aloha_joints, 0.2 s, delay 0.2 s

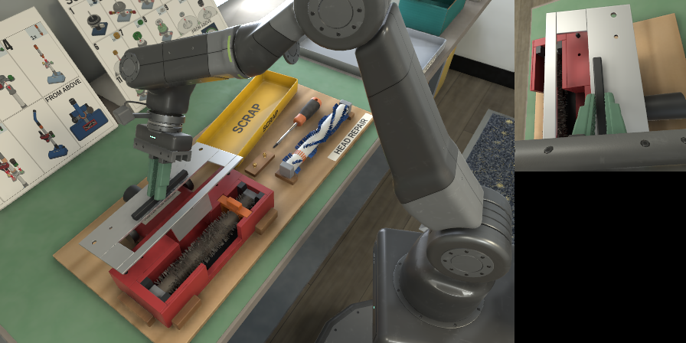R joints 11 41 70 38 75 96, 610 -27 990, 9 59 -80, 88 -43 -22, 11. Torso joints 444. Base. Camera 306 434 1600, 15 -66 -74, -98 -19 -3
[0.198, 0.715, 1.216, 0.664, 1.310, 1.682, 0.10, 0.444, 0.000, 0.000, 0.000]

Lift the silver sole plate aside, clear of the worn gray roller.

[0.233, 0.924, 0.916, 0.671, 1.532, 1.796, 0.00, 0.444, 0.000, 0.000, 0.000]
